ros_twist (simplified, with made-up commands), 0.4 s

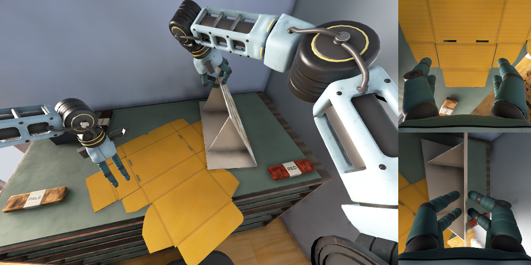R 621 -192 1069, 20 -50 -84, -11 -87 49, 14, tips 19 -16 129, 19 14 129, -19 13 129, -19 -13 129. L 460 203 893, 0 0 -100, -91 -41 0, 112, tips 19 66 131, 19 -66 131, -19 -66 131, -19 66 131. Base. Head -12 48. Camera 132 -16 1364, 65 -14 -74, -21 -98 0

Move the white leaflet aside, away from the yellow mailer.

right_twist: {linear: {x: -0.001, y: -0.015, z: -0.025}, angular: {x: 0.00, y: 0.00, z: 0.00}}
right_gripper: {position: 0.025}
right_thumb: {thumb_x: 0.000, thumb_y: 0.000, thumb_z: 0.000}
right_index: {index_x: 0.000, index_y: 0.000, index_z: 0.000}
right_middle: {middle_x: 0.000, middle_y: 0.000, middle_z: 0.000}
right_ring: {ring_x: 0.000, ring_y: 0.000, ring_z: 0.000}
left_twist: {linear: {x: 0.000, y: 0.000, z: 0.000}, angular: {x: 0.00, y: 0.00, z: 0.00}}
left_gripper: {position: 0.112}
left_thumb: {thumb_x: 0.000, thumb_y: 0.000, thumb_z: 0.000}
left_index: {index_x: 0.000, index_y: 0.000, index_z: 0.000}
left_middle: {middle_x: 0.000, middle_y: 0.000, middle_z: 0.000}
left_ring: {ring_x: 0.000, ring_y: 0.000, ring_z: 0.000}
cmd_vel: {linear: {x: 0.000, y: 0.000}, angular: {z: 0.000}}
head: {pan: 0.00, tilt: 0.00}
